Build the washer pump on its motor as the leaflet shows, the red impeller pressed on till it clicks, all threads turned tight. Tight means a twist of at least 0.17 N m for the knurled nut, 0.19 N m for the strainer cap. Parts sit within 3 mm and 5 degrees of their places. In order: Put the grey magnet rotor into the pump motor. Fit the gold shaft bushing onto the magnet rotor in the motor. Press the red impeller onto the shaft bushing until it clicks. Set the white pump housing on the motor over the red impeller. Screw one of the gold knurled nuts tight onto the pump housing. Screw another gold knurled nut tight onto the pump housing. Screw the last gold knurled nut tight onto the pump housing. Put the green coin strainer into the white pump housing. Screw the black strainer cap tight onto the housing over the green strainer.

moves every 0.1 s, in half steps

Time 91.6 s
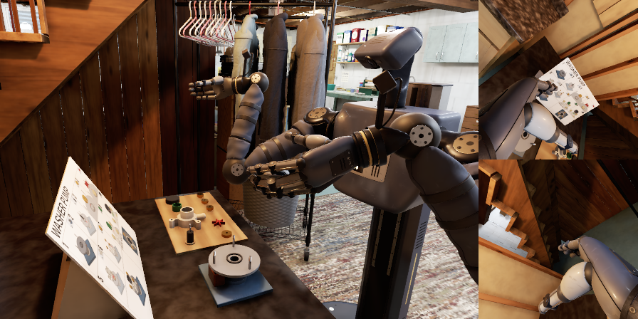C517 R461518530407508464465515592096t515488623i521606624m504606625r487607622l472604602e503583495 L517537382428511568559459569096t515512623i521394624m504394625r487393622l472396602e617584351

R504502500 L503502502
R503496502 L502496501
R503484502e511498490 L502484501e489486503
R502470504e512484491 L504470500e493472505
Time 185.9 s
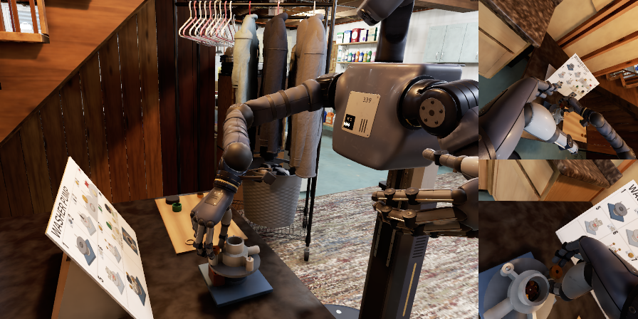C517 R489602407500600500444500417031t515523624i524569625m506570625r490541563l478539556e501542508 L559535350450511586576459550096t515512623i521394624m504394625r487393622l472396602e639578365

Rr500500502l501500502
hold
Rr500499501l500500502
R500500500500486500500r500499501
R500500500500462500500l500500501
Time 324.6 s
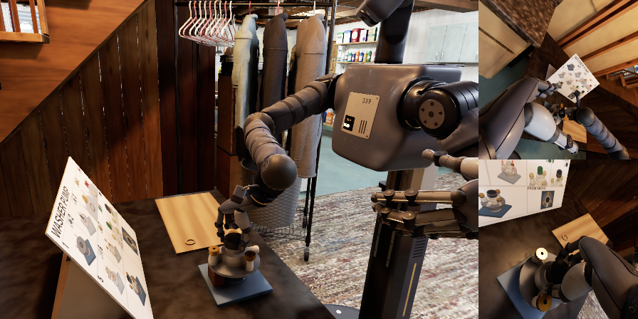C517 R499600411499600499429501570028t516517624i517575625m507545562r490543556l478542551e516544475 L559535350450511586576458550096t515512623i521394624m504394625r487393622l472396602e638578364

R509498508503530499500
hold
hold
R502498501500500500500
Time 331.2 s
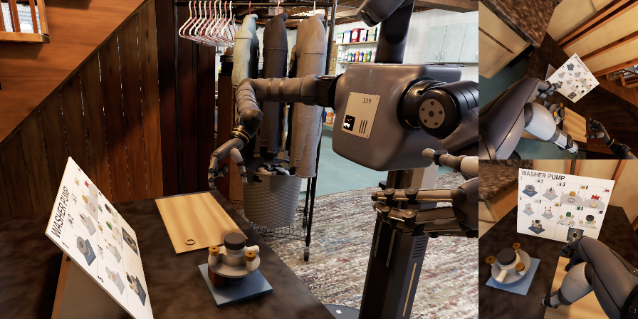C517 R495579455517585450406500467057t515497624i515595625m507544574r490540566l478539560e509523567 L559535351450511586576459550096t515512623i521394624m504394625r487393622l472396602e638578364

done
